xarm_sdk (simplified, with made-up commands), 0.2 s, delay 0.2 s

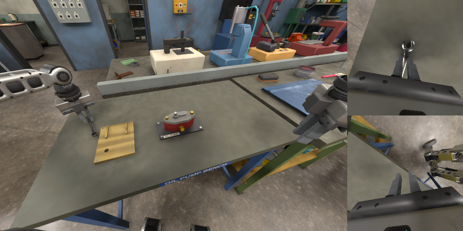R 350 -310 143, 0 0 -100, -96 27 0, 20. L 448 438 19, 0 0 -100, 72 -70 0, 13. Base. Head 7 43. Camera 122 10 393, 72 8 -69, 11 -99 0
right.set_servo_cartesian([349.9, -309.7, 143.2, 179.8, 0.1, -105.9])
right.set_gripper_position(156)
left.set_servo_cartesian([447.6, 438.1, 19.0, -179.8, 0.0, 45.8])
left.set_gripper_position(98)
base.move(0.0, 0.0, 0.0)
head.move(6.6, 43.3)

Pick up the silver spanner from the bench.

right.set_servo_cartesian([349.6, -310.0, 143.2, 179.8, 0.1, -105.8])
left.set_servo_cartesian([448.6, 430.2, 98.3, -180.3, 0.1, 47.3])
left.set_gripper_position(2)
base.move(0.1, 0.1, 0.0)
